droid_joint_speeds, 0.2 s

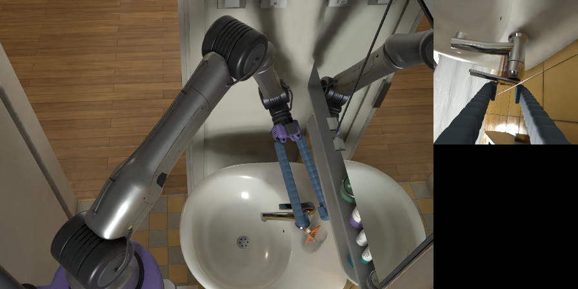R joints 44 57 95 -52 80 154, 208 -613 147, -87 -24 -43, 28 -96 -4, 51. Torso joints 211. Camera -374 -229 1383, 58 -7 -81, -8 -100 3

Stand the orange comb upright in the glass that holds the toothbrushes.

[-0.19, -0.19, 0.22, -0.07, -0.04, 0.01, 0.73, 0.000]
